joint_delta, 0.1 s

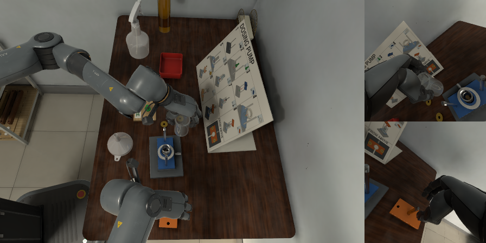R joints 75 63 -68 104 -124 80 -102, 583 -133 130, 0 -1 -100, 95 -31 0, 41, tips 17 18 123, 26 76 125, 6 76 125, -15 76 121. L joints 64 48 -54 96 53 -73 46, 680 100 169, -1 1 -100, -97 23 1, 43, tips 17 -18 123, 26 -76 124, 6 -78 124, -15 -71 121. Torso joints 546. Camera 555 -217 844, 17 42 -89, 96 -27 5

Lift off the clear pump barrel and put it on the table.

R532479513482524527483529t500484500i502515500m500516500r498516500 L445562527518521546445485t502480496i499511498m500509498r500500500
